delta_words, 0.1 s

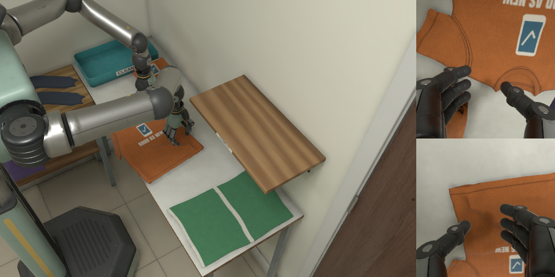R -102 1284 1038, 6 100 -6, -81 2 -59, 44, tips 0 -32 145, 23 30 147, 0 30 146, -23 30 147. L -250 1292 1245, 2 100 0, -80 2 -60, 44, tips 0 32 145, 23 -30 146, 0 -30 147, -23 -30 147. Base. Camera 2130, 1 78 62, 100 -1 0

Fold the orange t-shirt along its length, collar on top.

R right 8 down 16 away 7 tipnear 1 ccw 1 tipleft 1 close 1t500500500i500500500m500500500r500500500 L right 5 down 13 away 4 ccw 1 close 1t500501500i500500500m500500500r500500500 B500500500
